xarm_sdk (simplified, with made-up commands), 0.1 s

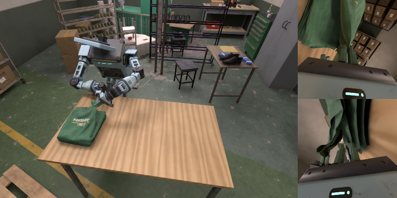R 621 47 87, 97 9 -23, -23 -1 -97, 19. L 726 101 182, 29 -79 -54, 29 -46 84, 6. Base. Camera 1582 641 1045, -75 -10 -65, -14 99 1
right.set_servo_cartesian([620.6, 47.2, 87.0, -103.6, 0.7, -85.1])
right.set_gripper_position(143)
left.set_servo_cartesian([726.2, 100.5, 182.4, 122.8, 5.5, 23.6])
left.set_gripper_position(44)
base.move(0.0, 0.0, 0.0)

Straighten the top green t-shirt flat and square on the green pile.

right.set_servo_cartesian([619.2, 47.8, 87.4, -103.6, 0.8, -85.1])
left.set_servo_cartesian([726.1, 101.1, 182.0, 122.7, 5.5, 23.6])
left.set_gripper_position(37)
base.move(0.1, 0.0, 0.0)
